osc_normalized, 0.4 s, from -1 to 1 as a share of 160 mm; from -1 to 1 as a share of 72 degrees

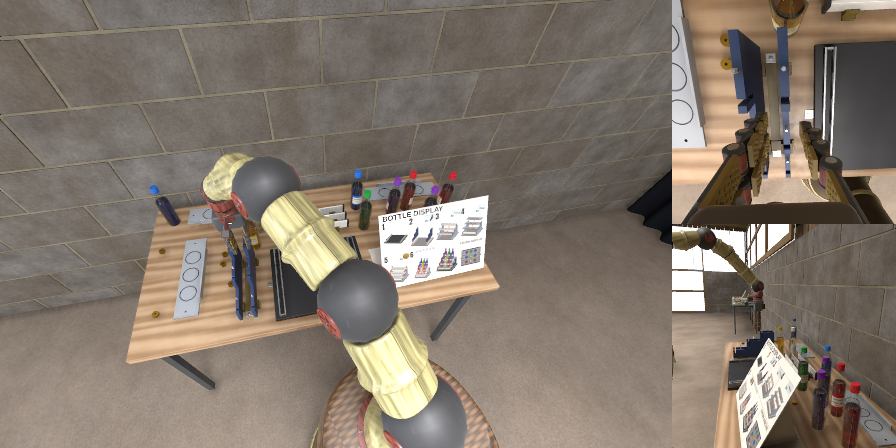R 746 134 965, 0 -1 -100, -31 -95 1, 36. Base. Camera 48 156 1836, 55 -32 -77, -50 -87 0

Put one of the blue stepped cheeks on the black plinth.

[-0.010, -0.014, -0.206, 0.000, 0.000, 0.000, 0.46, 0.000, 0.000, 0.000]
